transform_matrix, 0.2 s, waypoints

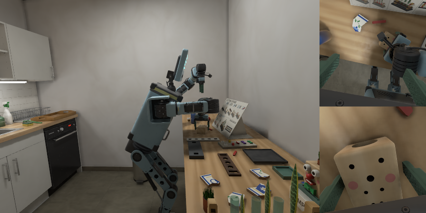R 363 112 37, 0 0 -100, 96 -28 1, 98. L 378 210 354, 0 0 -100, 0 -100 0, 110. Base. Camera 187 -1363 451, -12 98 -14, 99 11 -5
right matrix: 0.285 0.959 0.004 0.363 0.959 -0.285 -0.004 0.112 -0.002 0.005 -1.000 0.037; gripper: 0.098
left matrix: 1.000 0.003 0.003 0.378 0.003 -1.000 0.003 0.210 0.003 -0.003 -1.000 0.354; gripper: 0.110
base: 0.000 0.000 0.000

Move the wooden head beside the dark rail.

right matrix: 0.285 0.959 0.009 0.363 0.959 -0.285 -0.011 0.112 -0.008 0.011 -1.000 0.037; gripper: 0.058
left matrix: 1.000 0.003 0.002 0.378 0.003 -1.000 0.003 0.210 0.002 -0.003 -1.000 0.354
